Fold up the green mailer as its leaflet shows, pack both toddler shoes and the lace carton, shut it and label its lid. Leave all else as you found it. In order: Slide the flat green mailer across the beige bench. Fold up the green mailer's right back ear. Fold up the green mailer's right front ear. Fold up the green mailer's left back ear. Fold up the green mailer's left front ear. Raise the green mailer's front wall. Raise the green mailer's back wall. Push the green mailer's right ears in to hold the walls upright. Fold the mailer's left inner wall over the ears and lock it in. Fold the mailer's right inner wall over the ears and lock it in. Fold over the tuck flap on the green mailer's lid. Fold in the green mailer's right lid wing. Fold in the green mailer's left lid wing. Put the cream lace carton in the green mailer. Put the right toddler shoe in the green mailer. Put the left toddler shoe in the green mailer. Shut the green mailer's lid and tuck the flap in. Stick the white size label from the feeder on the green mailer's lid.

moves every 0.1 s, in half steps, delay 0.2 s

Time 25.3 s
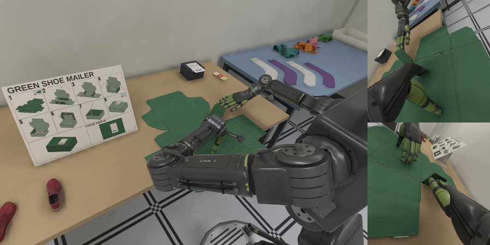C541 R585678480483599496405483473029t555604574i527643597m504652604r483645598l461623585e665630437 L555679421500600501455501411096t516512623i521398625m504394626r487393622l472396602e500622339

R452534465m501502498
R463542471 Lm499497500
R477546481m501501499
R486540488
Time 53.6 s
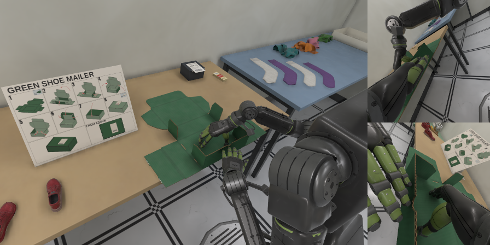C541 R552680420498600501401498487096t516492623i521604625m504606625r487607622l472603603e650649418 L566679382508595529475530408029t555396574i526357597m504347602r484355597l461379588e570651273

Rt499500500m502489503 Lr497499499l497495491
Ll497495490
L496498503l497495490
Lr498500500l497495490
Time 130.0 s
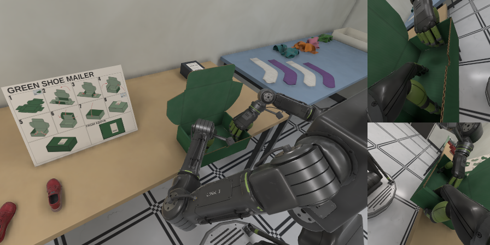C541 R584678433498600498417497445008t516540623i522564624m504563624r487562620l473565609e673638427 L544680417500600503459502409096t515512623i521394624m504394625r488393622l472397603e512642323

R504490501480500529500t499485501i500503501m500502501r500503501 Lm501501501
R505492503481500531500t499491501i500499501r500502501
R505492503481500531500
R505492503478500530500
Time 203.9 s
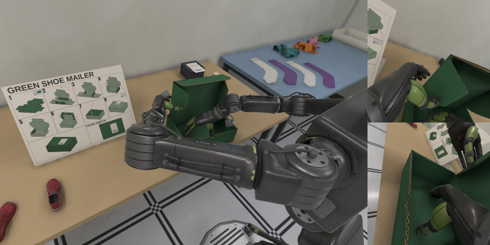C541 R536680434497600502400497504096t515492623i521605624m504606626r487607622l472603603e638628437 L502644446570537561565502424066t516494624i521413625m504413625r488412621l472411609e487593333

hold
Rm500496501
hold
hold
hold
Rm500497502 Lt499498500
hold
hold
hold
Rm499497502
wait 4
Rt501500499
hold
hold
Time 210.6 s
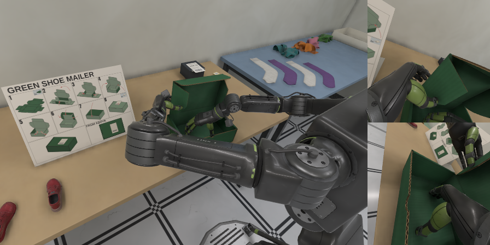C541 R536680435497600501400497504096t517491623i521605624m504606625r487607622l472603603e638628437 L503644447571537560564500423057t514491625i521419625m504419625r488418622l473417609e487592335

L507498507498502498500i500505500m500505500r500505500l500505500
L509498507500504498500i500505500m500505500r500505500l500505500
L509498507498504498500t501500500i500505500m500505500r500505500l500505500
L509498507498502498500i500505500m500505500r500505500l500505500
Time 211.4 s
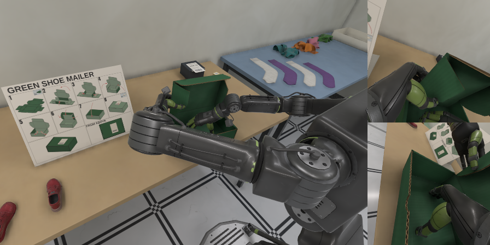C541 R537680435497600501400497504096t517491622i521605624m504607625r487607622l472603603e638628437 L506644449575536556561496421046t514492624i521431626m504431625r488430622l473431609e489588340

L507498505i500506500m500505500r500505500l500505500
Rt500501500 L505498505498502500500i500506500m500505500r500505500l500505500
L507498503498502498500i500506500m500505500r500505500l500499500
L507498503i500506500m500505500r500505500
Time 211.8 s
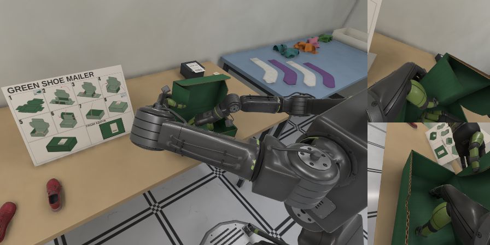C541 R537680435497600501400497504096t517491622i521605624m504607625r487607622l472603603e638628437 L507643450576535554559495420039t514493624i521439626m504438625r488437622l473437609e489588342

L505500503i500506500m500505500r500505500l500498500
Rm500497502 Li500506500m500505500r499500500
Lm500505500r500499500
Rm500497501 Lt501487499i500504498m500501499r500502499
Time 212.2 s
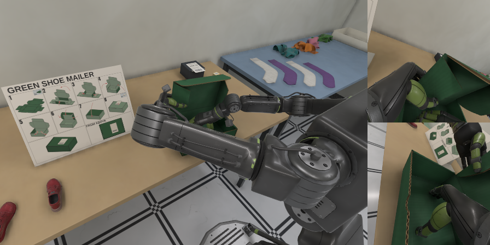C541 R537680434497600501400497504096t517491622i521605624m504607625r487607622l472603603e638628437 L508643450577535553558494419033t514493624i521446626m504444625r488442622l473436609e490587343

Lt502476498i499508496m500503498l500501500
Rt499501500 Lt503466494i499512494m500505496r500504499l500502500
L500498500t502472494i498514493m500508496r500503499
Rm499496502 Lt501479495i498516493m501510497l500502500
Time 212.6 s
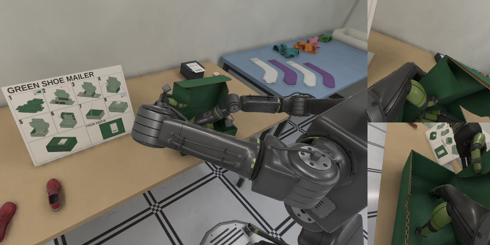C541 R537680435497600501400497504096t517491622i521605624m504607625r487607622l472603603e638628437 L508644451577535553558494419021t515485624i521451625m504446625r487443621l473436609e490587343

Lt501481495i496517492m501510497r501502499
Lt502479494m501511497r501502499l500502500
Lt502477493m500512496
Lt503475492r500501500
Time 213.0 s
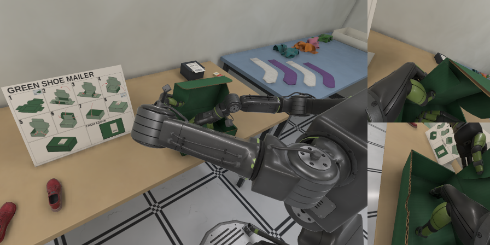C541 R537680435498600501400498504096t517491622i521605624m504607625r487607622l472603603e638628437 L508643451577535553559494419005t514474623i522455624m505451624r488445621l473438609e490587343

Rm500496503 Ll500502500
Rt499501501m500495503
hold
Rt498501500 Lt504474492i498514493m499511493r500501500l500502500
L504500499
hold
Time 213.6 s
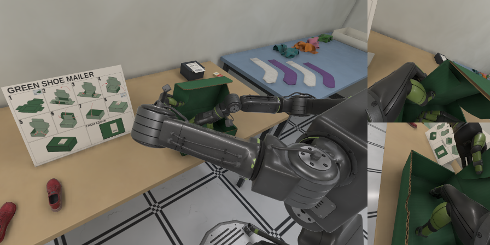C541 R536680434497600501400497504096t517491623i521605624m504606625r487607622l472603603e638628437 L508643451577535553559494419005t514474624i521456623m506453626r488446621l473441609e490587343

Lm499511493r500502499l500502499
L502502502
hold
hold
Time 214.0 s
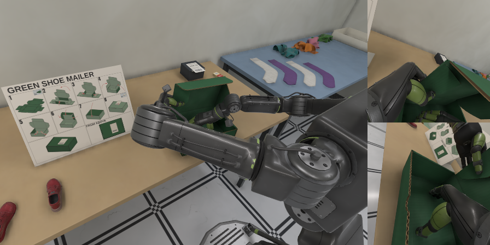C541 R536680434497600501400497504096t516491622i521605624m504606625r487607622l472603603e638628437 L508643451577535553559494419005t514475624i520456623m506453625r488447621l473442609e490587343

L502502500498500500500
Li499512494m500512493
hold
hold
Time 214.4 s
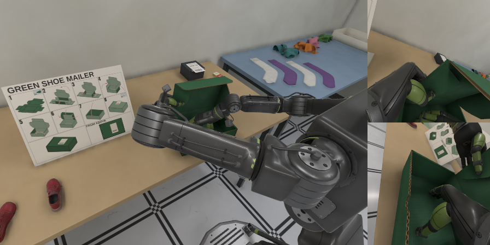C541 R536680434497600501400497504096t516491622i521605624m504606625r487607622l472603603e638628437 L508643451577535553558494419005t514475624i520456623m505453625r488447620l473443609e490587343

Rm500496502
hold
hold
hold
Rt498501500m500496501 Li499511495m500513492
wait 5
Li499509495m501514491r500502499
Rm500496503
hold
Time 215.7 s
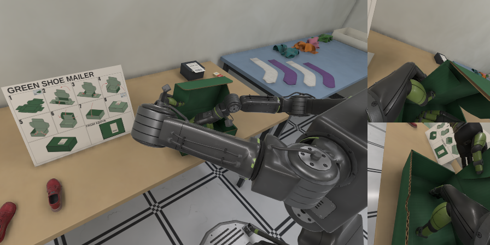C541 R536680434498600501400498504096t516491622i521605624m504607625r487607622l472603603e638628437 L508643451577535553558494419005t514475624i520456623m505453625r488447620l473443609e490587343

hold
L502502500
Rt498501500
hold
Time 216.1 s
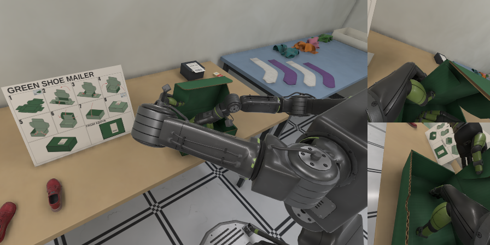C541 R537680434497600501400497504096t515491622i521605624m504607625r487607622l472603603e638628437 L508643451577535553558494419005t513474624i520456623m503453625r488447620l472443609e490587343

Rm499496502
Li500509496
hold
hold
Li501511495l500500501
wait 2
Li499507497l500502499
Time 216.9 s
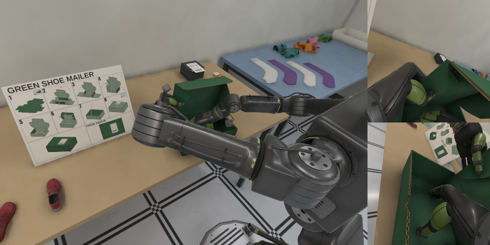C541 R537680434497600501400497504096t515491622i521605624m504607625r487607622l472603603e638628437 L508643451577535553558494419005t513475624i520456623m503453625r488447620l472443609e490587343

Li498505497m502514490l500503499
Rm500495502
Rt499501501
Li498507497m502515490
hold
Rt499501500 Li499509496
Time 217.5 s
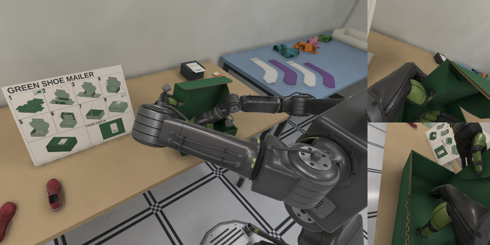C541 R536680434497600501400497504096t515491622i521605624m504606625r487607622l472603603e638628437 L508643451577535553558494419005t514474624i521456624m504453625r488447620l472444609e490587343

Rm500496502 Li500510495r501502499
hold
hold
Li499508496m502516489r500502499
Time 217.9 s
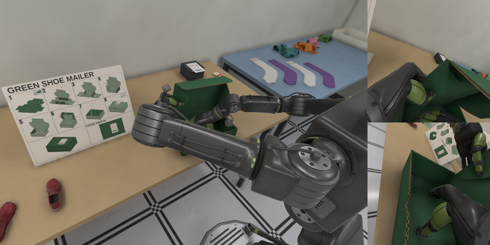C541 R536680434497600501400497504096t515491622i521605624m504606625r487607622l472603603e638628437 L508643451577535553558494419005t513474624i520456623m504453625r488447620l472444609e490587343

hold
hold
Rt500501500m500496501
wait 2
Rt499506503i500495501m500493501r500497500l500497502 L502502498t504477493m501514490
Rt500510503i500493501m500486501r500488500l500492504 L499502496t502490498i500503499m500506497r500501500l500501500
R512522498t500509502i500493501m500487501l500496502 L497502494t500501500i500499500m500499500r500499500l500499500
Ri500495500r500496500l500496502 L493502491t500503500i500497500m500497500r500497500l500497500
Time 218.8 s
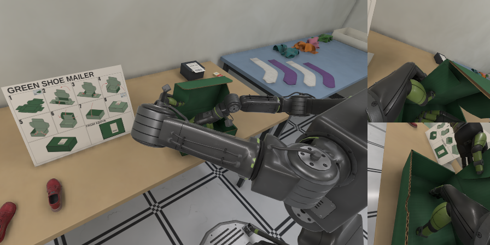C541 R536680434498600501400498504096t515491623i521604625m504606624r487606622l472603603e638628437 L508643451578535552558494419005t514474624i520456623m504453625r488448620l472444609e490587343

Ri500495500m500492501r500497500 L486500486500498500500t500504500i500492502m501496500r500495500l500496500
Ri500495500m500492502 L479496481t501510500i500474501m500481500r500487501l499486500
Rm500492502 L472494476502500502500t502522499i501460499m500473500r500475501l500475500
R512516500 L463490469505500503500t502528498i500461498m500470500r500476502l500471499e490498471
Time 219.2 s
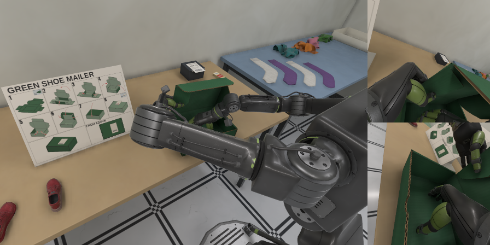C541 R536680434499600501400499504092t515494624i521598625m504603624r487597622l472595607e637628437 L506644449577535553558494419011t513479624i520455624m504450625r488445620l472441609e489587342

R514496498 L452484463503500504500t502524497i500477499m500481500l501483500e487498466
R514468498499504494500 L441478457499500506500t501505500i500492501m500487500r500489500l501495499e486490460
R512426498 L430472450497500509500t501492501l500499500e487486455
R512394496t500504501i500497501m500499500 L427470445498500510500t501486502e489484453
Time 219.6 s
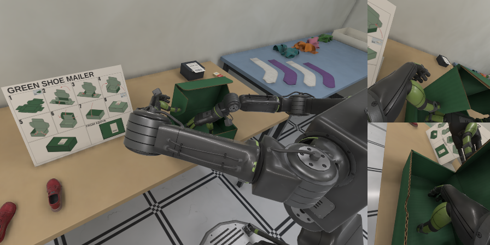C541 R537680434500600501400500504085t515498624i521595625m504602625r487594622l472595607e637628438 L498642442577535554559496419075t516506623i521413624m504419625r488419622l472411609e487586335

R521388491498504500500t500514501i500492501m500498500 L434468452498500510500t499489501r500498500e491484465
R540402484498506498500t500503500i500498500m500499500 L447478460497502509500e496492474
R567426476500510498500t500508500i500496500m500498500 L470486478499502506500
R592456470500514500500t499492499i500505500
